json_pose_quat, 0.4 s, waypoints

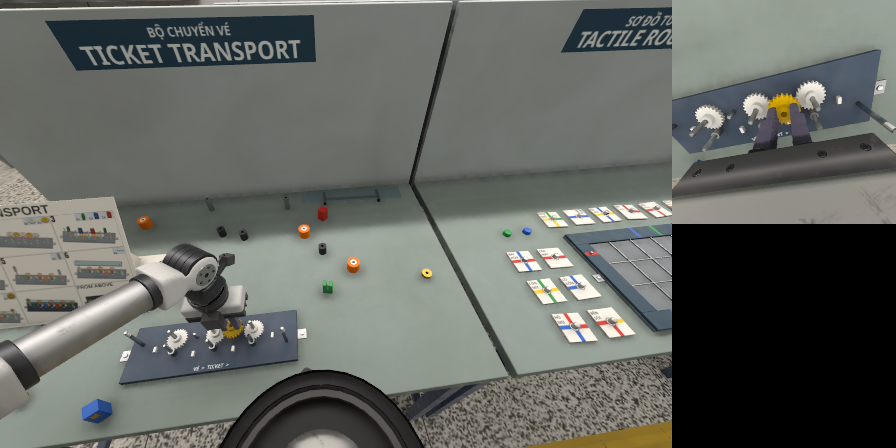R 528 197 882, 0 0 -100, 0 -100 0, 17. Base. Camera 250 -10 1470, 69 -9 -72, -12 -99 0
{"arm": {"position": [0.528, 0.197, 0.882], "rotation": [0.002, 1.000, 0.000, -0.002], "gripper": 0.017}, "base": [0.000, 0.000, 0.000]}

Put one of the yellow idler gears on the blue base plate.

{"arm": {"position": [0.528, 0.198, 0.879], "gripper": 0.000}}
